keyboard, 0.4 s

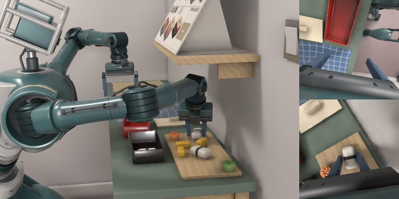R 152 448 1297, 8 91 41, 98 0 -19, 42. L -124 351 1526, 0 100 0, -100 0 -8, 110. Base. Camera 1281, -1 24 97, 100 2 0

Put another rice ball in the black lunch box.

R> x6
